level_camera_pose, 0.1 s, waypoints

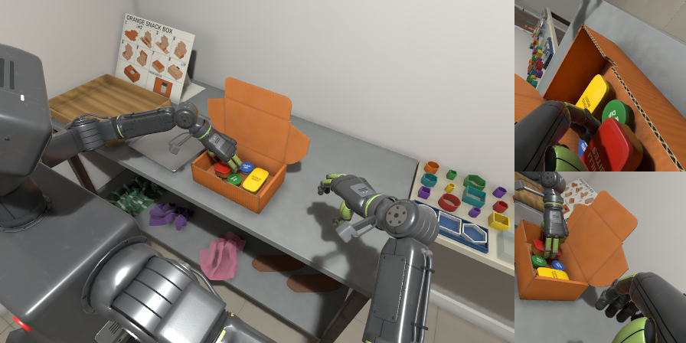R 201 526 425, -13 94 32, -31 -35 88, 60, tips 15 9 125, 21 84 125, 4 84 125, -13 85 121, -27 87 110. L -65 681 711, 17 94 30, -87 0 50, 49, tips 15 -15 125, 23 -79 125, 6 -78 125, -10 -43 56, -22 -42 51. Base. Camera 1564, 4 70 71, 100 -6 0
R550632356487594532469465588060t500500500i500500500m500500500r500500500l500500500 L484670428517594530413500550049t500500500i500500500m500500500r500500500l500500500 B500500500

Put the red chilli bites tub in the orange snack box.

R550632356487594532468465588061 L484674428517594530413500550054t500504500i500496500m500497500r501501501
